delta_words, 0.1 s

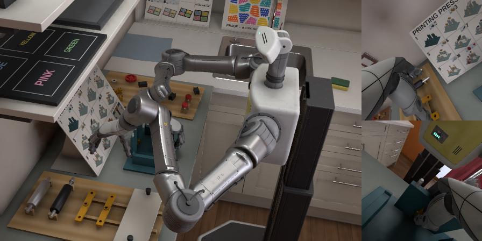R 33 1179 1415, 0 100 0, 99 0 -14, 15, tips 16 35 134, 25 66 136, 6 66 135, -11 65 131. L -176 1033 1191, 0 100 0, 98 0 -19, 104, tips 9 10 133, 25 -112 135, 6 -113 135, -11 -113 131. Base. Camera 1235, 4 60 80, 100 -6 0

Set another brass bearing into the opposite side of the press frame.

R left 1 down 13 tipaway 0 close 15t501529489i497483494m500491497r500495498 L right 0 B500500500
